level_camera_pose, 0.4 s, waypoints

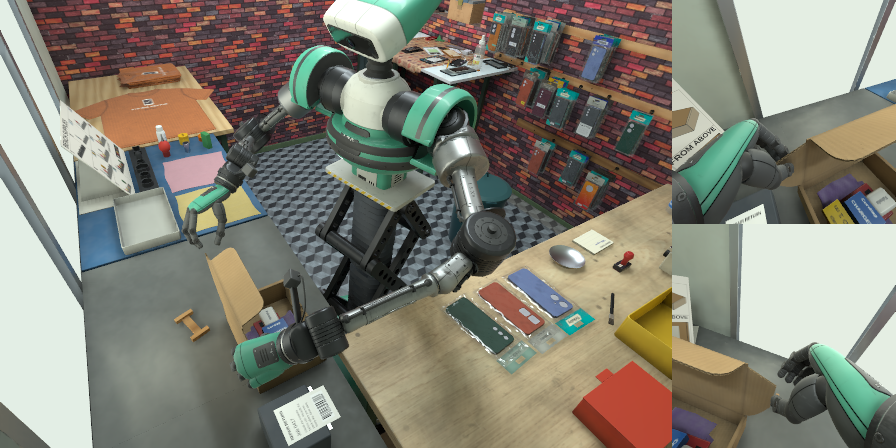R -299 632 701, 4 88 -47, -85 -22 -48, 27, tips 15 26 124, 21 68 125, 4 68 126, -12 69 122, -28 71 109. L -151 668 420, -24 85 48, 90 1 43, 0, tips 15 -39 124, 20 -52 125, 5 -52 124, -13 -49 121, -27 -50 110. Base. Camera 869, 1 63 77, 100 -2 0
R425658425504588453415478452027t500500500i500500500m500500500r500500500l500500500 L462667355476585548590501543000t500500500i500500500m500500500r500500500l500500500 B500500500

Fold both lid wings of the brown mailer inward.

R423668428529585457416500445028i500499500 Lt501482493i500512495m500503498r500503498
